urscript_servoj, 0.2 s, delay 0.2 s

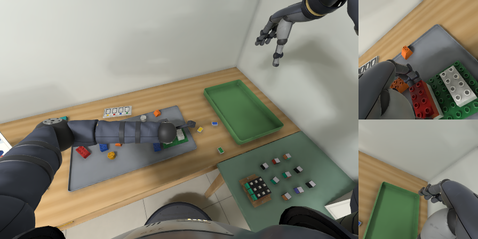R joints 78 57 -43 109 -112 101 -141, 530 -299 434, 0 0 -100, 100 0 0, 96, tips 15 -12 123, 21 106 124, 4 106 125, -13 107 122, -28 104 102. L joints 63 20 -99 102 24 -86 107, 489 31 48, 1 -2 -100, -97 -26 -1, 58, tips 15 -10 124, 23 -82 125, 6 -83 125, -10 -43 55, -22 -42 50. Torso joints 713. Camera 120 -5 666, 59 -4 -80, -7 -100 0
servoj([1.3670, 0.9977, -0.7515, 1.9055, -1.9536, 1.7542, -2.4523]) # right
rq_move(0) # right
set_thumb([0.015, -0.012, 0.123]) # right
set_index([0.021, 0.106, 0.124]) # right
set_middle([0.004, 0.106, 0.125]) # right
set_ring([-0.013, 0.107, 0.122]) # right
set_little([-0.028, 0.104, 0.102]) # right
servoj([1.0919, 0.3551, -1.7341, 1.7748, 0.4122, -1.5095, 1.8740]) # left
rq_move(102) # left
set_thumb([0.015, -0.010, 0.124]) # left
set_index([0.023, -0.082, 0.125]) # left
set_middle([0.006, -0.083, 0.125]) # left
set_ring([-0.010, -0.043, 0.055]) # left
set_little([-0.022, -0.042, 0.050]) # left
set_torso([0.713])

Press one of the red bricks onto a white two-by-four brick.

servoj([1.3693, 0.9914, -0.7548, 1.8938, -1.9570, 1.7536, -2.4581]) # right
servoj([1.0714, 0.3489, -1.7450, 1.7399, 0.4007, -1.4802, 1.8717]) # left
rq_move(142) # left
set_thumb([0.017, -0.038, 0.119]) # left
set_index([0.022, -0.068, 0.124]) # left
set_middle([0.006, -0.070, 0.122]) # left
set_ring([-0.011, -0.044, 0.055]) # left
set_little([-0.021, -0.041, 0.051]) # left
set_torso([0.712])
